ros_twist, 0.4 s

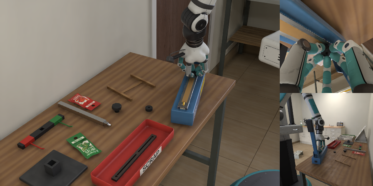R 411 222 91, 18 -26 -95, 34 -89 30, 16, tips 0 -18 145, 19 -3 145, 11 12 144, -7 13 143, -17 -1 144. Base. Camera -346 1079 731, 66 -52 -54, -63 -78 -3

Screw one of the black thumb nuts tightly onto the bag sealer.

twist: {linear: {x: -0.002, y: 0.003, z: 0.008}, angular: {x: -0.07, y: 0.08, z: 0.32}}
gripper: {position: 0.020}
thumb: {thumb_x: 0.000, thumb_y: -0.010, thumb_z: 0.003}
index: {index_x: 0.011, index_y: -0.003, index_z: 0.003}
middle: {middle_x: 0.011, middle_y: 0.006, middle_z: 0.003}
ring: {ring_x: 0.001, ring_y: 0.011, ring_z: 0.001}
little: {little_x: -0.015, little_y: 0.007, little_z: 0.001}
cmd_vel: {linear: {x: 0.000, y: 0.000}, angular: {z: 0.000}}
